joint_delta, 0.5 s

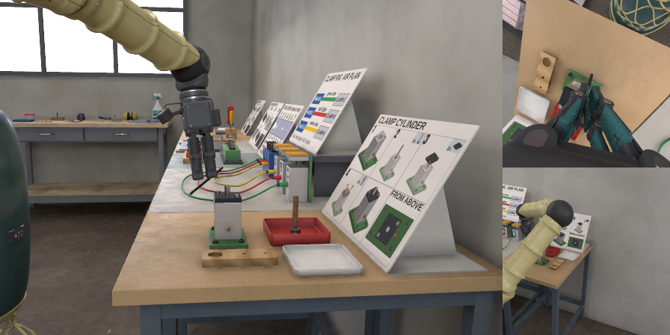R joints 141 21 61 109 -56 -76 52, 623 24 148, 15 -12 -98, -32 93 -16, 5. Torso joints 425. Camera 811 -922 315, -9 98 -16, 100 9 1

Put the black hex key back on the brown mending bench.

R452429460423747510767495
